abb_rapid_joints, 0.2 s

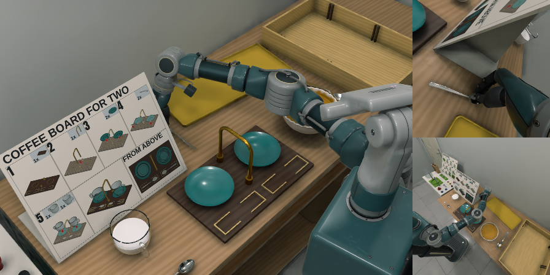R joints 85 25 -79 42 100 -79 -59, 693 -166 18, -6 -23 -97, 27 93 -24, 0, tips 15 42 124, 25 53 126, 6 55 125, -10 40 60, -21 40 54. Torso joints 614. Base. Camera -22 625 1090, 40 -56 -72, -82 -57 -1
MoveAbsJ [84.5,25.3,-79.3,42.3,100.0,-79.3,-59.0], vmax, fine, tool0;
g_MoveTo 0.0;
Set_thumb [15.0,41.7,124.4];
Set_index [24.5,53.0,125.6];
Set_middle [6.5,55.0,124.8];
Set_ring [-9.6,40.0,59.6];
Set_little [-20.8,40.0,54.1];
Set_torso [614.3];
Set_base [0.0,0.0,0.0];

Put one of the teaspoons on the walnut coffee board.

MoveAbsJ [86.8,27.5,-80.9,45.4,102.4,-81.0,-59.4], vmax, fine, tool0;
g_MoveTo 0.2;
Set_thumb [16.0,50.4,121.6];
Set_index [23.2,48.2,123.9];
Set_middle [6.1,51.0,122.8];
Set_ring [-9.6,41.0,56.6];
Set_little [-20.8,40.0,52.1];
Set_torso [615.1];
Set_base [0.1,-0.2,0.0];
